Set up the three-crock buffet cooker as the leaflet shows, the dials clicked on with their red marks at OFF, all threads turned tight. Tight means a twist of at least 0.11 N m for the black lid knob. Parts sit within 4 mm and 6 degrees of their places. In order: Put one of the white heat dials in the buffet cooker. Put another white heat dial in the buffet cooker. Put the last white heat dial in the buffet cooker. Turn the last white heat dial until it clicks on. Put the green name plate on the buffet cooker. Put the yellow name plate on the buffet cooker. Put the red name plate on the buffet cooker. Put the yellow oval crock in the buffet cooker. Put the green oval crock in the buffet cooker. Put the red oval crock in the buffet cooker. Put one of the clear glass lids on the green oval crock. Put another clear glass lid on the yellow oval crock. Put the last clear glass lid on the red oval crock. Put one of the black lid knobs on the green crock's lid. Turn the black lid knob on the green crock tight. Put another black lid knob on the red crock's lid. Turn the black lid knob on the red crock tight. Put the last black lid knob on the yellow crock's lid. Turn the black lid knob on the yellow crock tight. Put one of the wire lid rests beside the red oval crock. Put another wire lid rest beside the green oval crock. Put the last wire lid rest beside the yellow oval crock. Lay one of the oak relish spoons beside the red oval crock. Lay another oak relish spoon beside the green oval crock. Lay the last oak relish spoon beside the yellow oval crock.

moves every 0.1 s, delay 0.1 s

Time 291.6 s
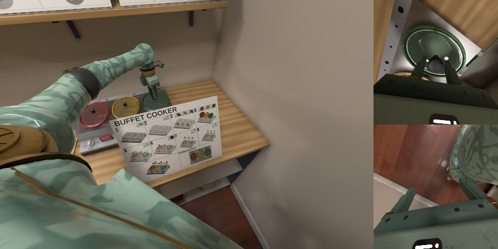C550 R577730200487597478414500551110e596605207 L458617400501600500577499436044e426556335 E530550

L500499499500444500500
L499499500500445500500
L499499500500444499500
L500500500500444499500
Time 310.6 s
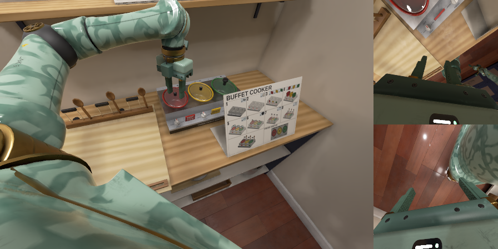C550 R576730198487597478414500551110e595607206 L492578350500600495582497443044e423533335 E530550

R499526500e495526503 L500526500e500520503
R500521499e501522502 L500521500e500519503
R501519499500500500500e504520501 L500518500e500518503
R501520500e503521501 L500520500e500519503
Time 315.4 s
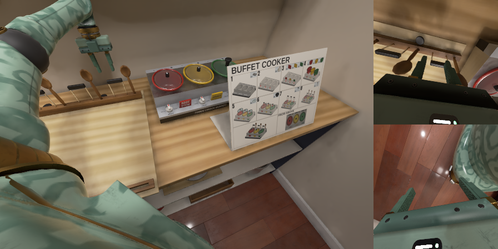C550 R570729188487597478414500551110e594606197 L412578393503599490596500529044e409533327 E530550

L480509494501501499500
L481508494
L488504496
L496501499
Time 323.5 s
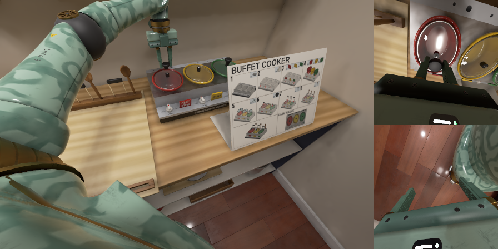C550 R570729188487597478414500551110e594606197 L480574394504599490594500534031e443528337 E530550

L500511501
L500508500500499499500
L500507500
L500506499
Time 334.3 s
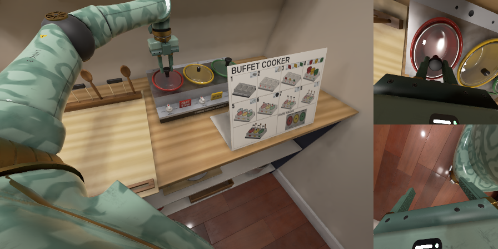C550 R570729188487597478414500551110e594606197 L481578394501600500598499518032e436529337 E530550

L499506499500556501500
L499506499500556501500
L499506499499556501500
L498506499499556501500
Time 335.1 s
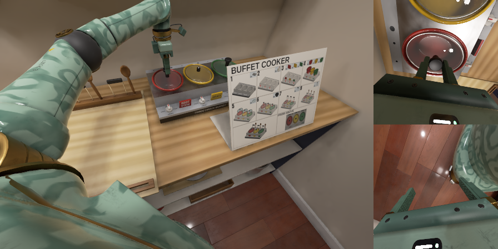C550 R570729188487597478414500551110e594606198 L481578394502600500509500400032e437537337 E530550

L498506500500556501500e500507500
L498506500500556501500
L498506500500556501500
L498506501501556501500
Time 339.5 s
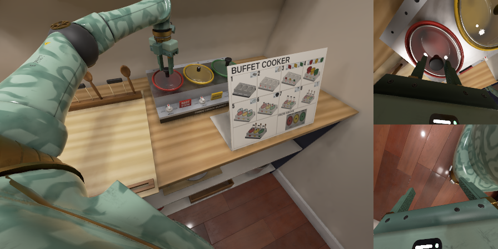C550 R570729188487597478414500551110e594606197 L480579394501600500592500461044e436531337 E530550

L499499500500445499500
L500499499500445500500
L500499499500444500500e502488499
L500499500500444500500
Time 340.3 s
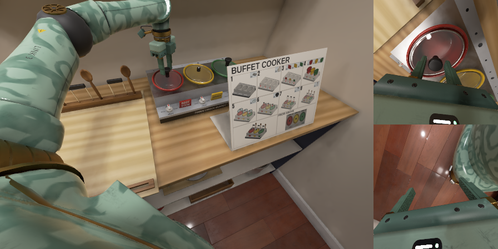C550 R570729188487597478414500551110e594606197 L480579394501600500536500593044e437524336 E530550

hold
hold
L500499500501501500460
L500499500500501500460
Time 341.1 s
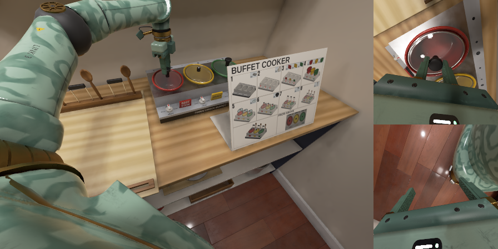C550 R570729188487597478414500551110e594606197 L480579394501600500532499595032e436524336 E530550

L500501499500544500500
L500502499500554500500
L500502499499555501500
L500503499499556501500
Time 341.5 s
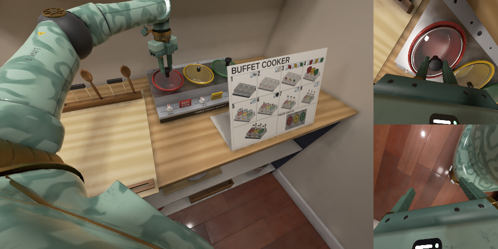C550 R570729188487597478414500551110e594606197 L481579394502600500582498557031e436528336 E530550

L499504499500556501500
L499505499500556501500e499508501
L498505498499556501500e500507501
L498505498499555501500e500508501
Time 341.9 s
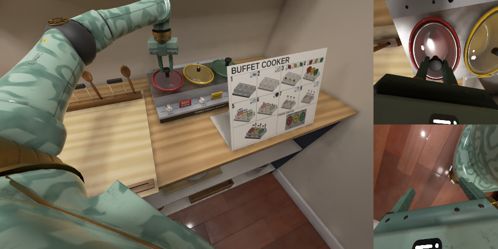C550 R570729188487597478414500551110e594606197 L481579394502600501597498477031e436531337 E530550

L498505499500555501500
L498505499500555502500
L497505499500556502500
L497505499500556502500
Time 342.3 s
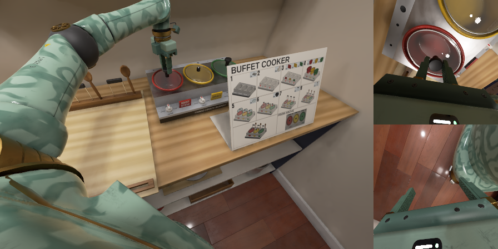C550 R570729188487597478414500551110e594606197 L481578394502600500549499413031e436534337 E530550

L497505500501556501500
L498505500501555501500
L498506501501556501500
L498505501501556501500
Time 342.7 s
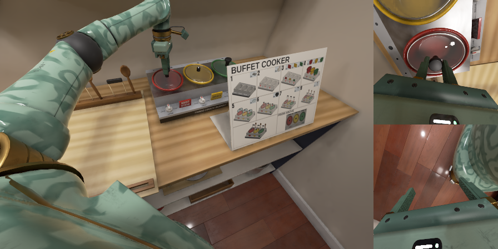C550 R570729188487597478414500551110e594606198 L481578394502600499468500405031e437538337 E530550

L498505501501556500500
L498506501500556500500
L499506501500556500500
L499506501500556500500
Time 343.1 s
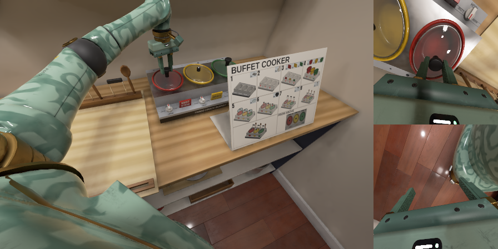C550 R570729189487597478414500551110e594606198 L480578394501600500408501460031e438541338 E530550

L500506502500556500500e501507499
L500506502500556500500
L500506501500555500500
L500506501500556500500
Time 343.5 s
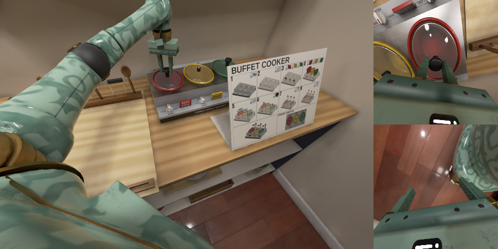C550 R570729189487597478414500551110e594606198 L480579394501600500409501541031e439544338 E530550

L501506500500556500500
L502506500499556500500
L502506500499552500500
L502506499500533500500
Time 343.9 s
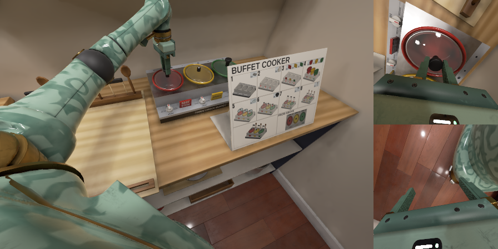C550 R570729188487597478414500551110e594606198 L480579394501600500468500595031e441547338 E530550

hold
L501505499499502500500
hold
hold
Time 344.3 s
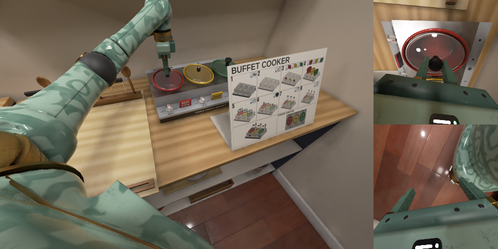C550 R570729188487597478414500551110e594606198 L480579394501600500488500599031e441548337 E530550

L502505499499500500513
hold
L501504500
hold
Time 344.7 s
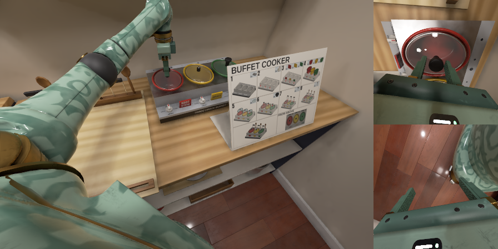C550 R570729188487597477414500551110e594606197 L480580394501600500488500599044e441548337 E530550

L499499499500495500500
L500499500500476500500
L500498500501456500500
L499498499501447500500
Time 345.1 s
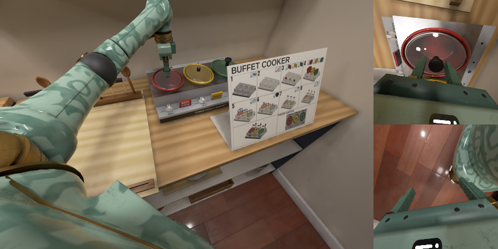C550 R570729188487597478414500551110e594606197 L480580394501600500464501593044e440547337 E530550

L499498499500445500500
L500498500500444499500
L500498500500445500500
L500498500500445500500
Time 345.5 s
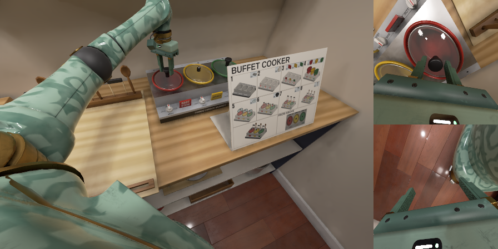C550 R570729188487597478414500551110e594606197 L480579394501600500407501537044e439543337 E530550

L500498500501445500500
L499499500500444500500
L499499500500444500500
L500500499500445500500
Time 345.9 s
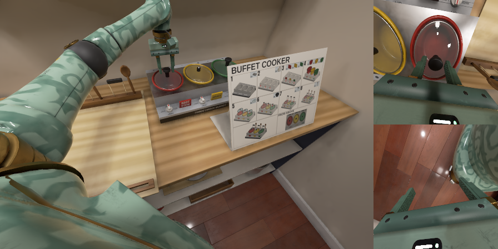C550 R570729188487597478414500551110e594606197 L480579394501600500410501456044e438540337 E530550

L500499499500445500500
L500499500500445500500
L500499500500444500500
L499500499500444500500
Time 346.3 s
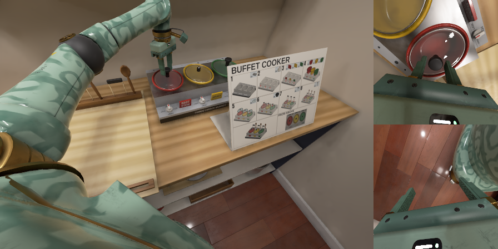C550 R570729188487597478414500551110e594606197 L480579394501600500472500404044e437537337 E530550

L499499499500445500500
L500499500500445500500
L500499500501445500500e498489499
L500500500500445500500
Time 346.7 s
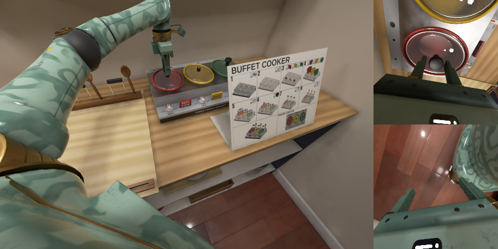C550 R570729188487597478414500551110e594606197 L480579394501600500552499415044e436533337 E530550

L499499500500444499500
L500499499500444499500
L500499499500445500500
L500499500500444500500
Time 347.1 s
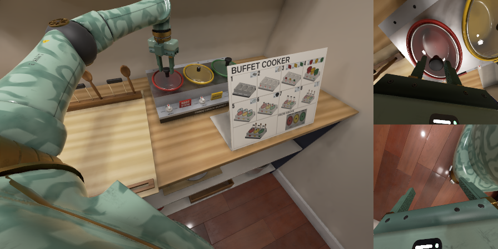C550 R570729188487597478414500551110e594606197 L480579394501600500598499481044e436530336 E530550

L500499500500444500500
L499500500500444500500
L500499500501445499500e499489498
L500499499501444499500
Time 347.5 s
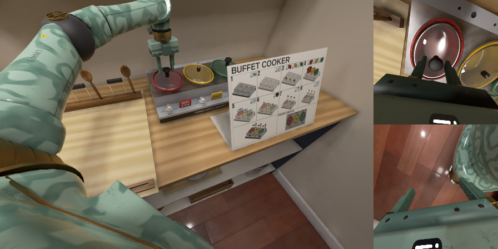C550 R570729188487597478414500551110e594606197 L480579394501600500580500560044e436526336 E530550

L500499499500448500500
L500500500500467500500
L500499500
hold
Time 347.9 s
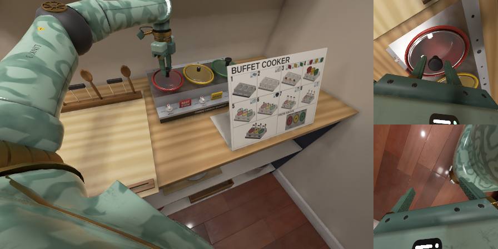C550 R570729188487597478414500551110e594606197 L480579394501600500532500595044e437524336 E530550

L499499499500500500500
hold
L500500500
L500500500500500500460
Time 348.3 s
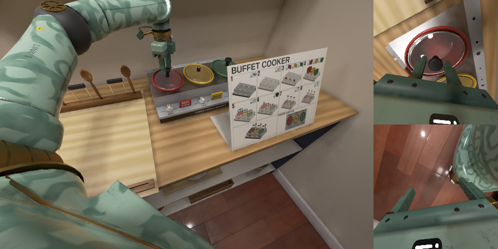C550 R570729188487597478414500551110e594606197 L480579394501600500532500595044e437524336 E530550

L500499500500500500460
L500499500500500500467
hold
L500499499500504500500
L500500499500523500500
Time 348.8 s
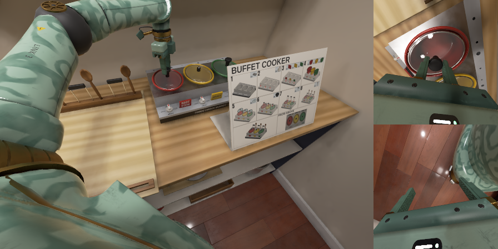C550 R570729188487597478414500551110e594606197 L480579394501600500532500595032e437524336 E530550

L500501499500544500500
L500502499500554500500
L500502500500556500500
L499503499500555500500
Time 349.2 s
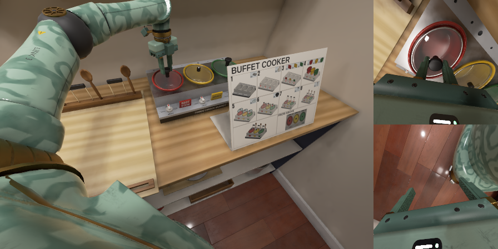C550 R570729188487597478414500551110e594606197 L481579394501600500583499556032e436528336 E530550

L499504499500555501500
L499505499500556501500e500506501
L499505499499556501500
L498505499499556501500
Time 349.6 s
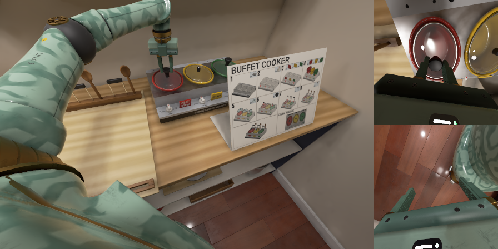C550 R570729189487597478414500551110e593606198 L481579394502600500597498477032e436531337 E530550

L498505499500556501500
L498505499500556501500
L498505499500556501500
L497505500500555501500
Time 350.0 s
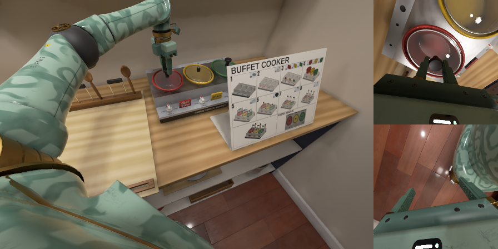C550 R570729188487597478414500551110e593606198 L481579394502600500549499413032e436534337 E530550

L497505500500556501500
L497505500501555501500
L498505500501556501500
L498505501501556501500
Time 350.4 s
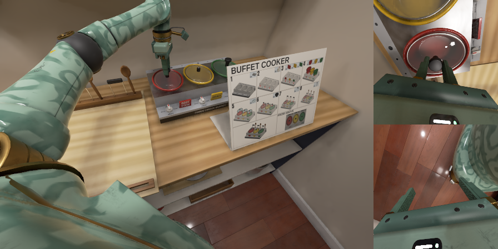C550 R570729189487597478414500551110e593606198 L481579394502600499468500405032e437538337 E530550

L498505501501555501500
L498505501501556501500
L499505501501556500500
L499505501500556500500
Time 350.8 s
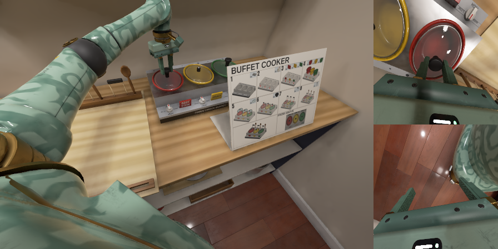C550 R570729189487597478414500551110e593606198 L481579394501600500408501460032e438541338 E530550

L500505501500556500500
L500505501500556500500e501507500
L500505501500556500500
L501505501500556500500
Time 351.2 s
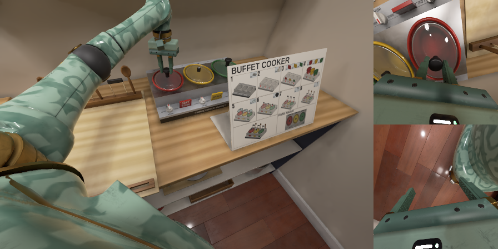C550 R570729189487597478414500551110e594606198 L480579394501600500409501541032e439544338 E530550

L501505500500555500500
L501505500499555500500
L502505500499552500500
L502505499500533500500
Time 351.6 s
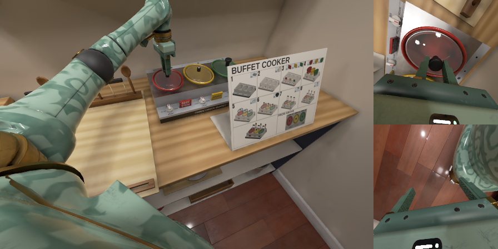C550 R570729188487597478414500551110e594606198 L480579394501600500468500595032e441547337 E530550

L502505499500512500500
hold
hold
L501505499499500500512
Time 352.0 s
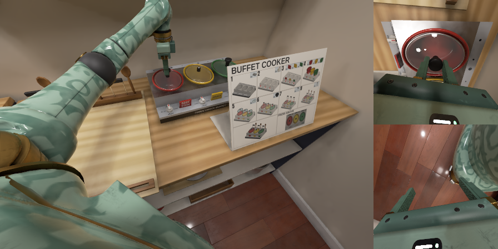C550 R570729188487597478414500551110e594606198 L480579394501600501487500599032e441548337 E530550

hold
L501502500500496500500
L500499500501476500500
L500498500501456500500
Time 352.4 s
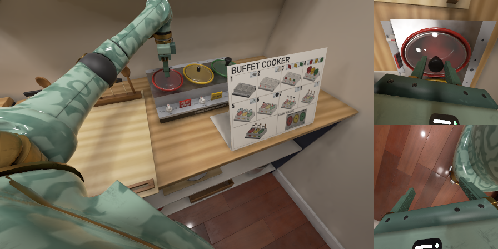C550 R570729188487597478414500551110e594606197 L481580394501600500481501598044e441548337 E530550

L500498500500447500500
L499498499500445500500
L499498499500444500500
L499498500500444500500
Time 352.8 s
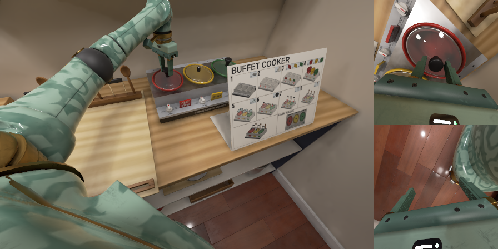C550 R570729188487597478414500551110e594606197 L480580394501600500417501555044e439544337 E530550

L500498500501445500500
L500498500501445500500
L499498500500445500500
L499499500500445499500
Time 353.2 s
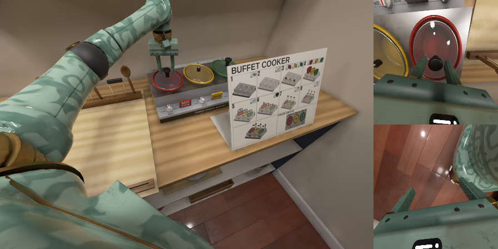C550 R570729188487597478414500551110e594606197 L480579394501600500403501476044e438540337 E530550

L500500499500444500500
L500499499500444500500
L500499500500444500500
L500499500500445500500
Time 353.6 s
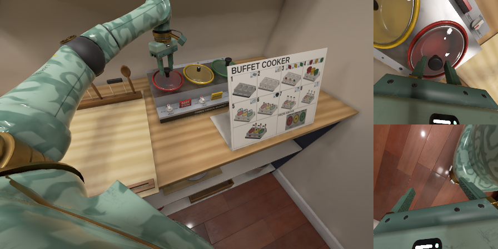C550 R570729188487597478414500551110e594606197 L480579394501600500452501412044e437537337 E530550

L500500500500444500500e498489499
L500499500500444500500
L499499499500444500500
L500499499500444499500
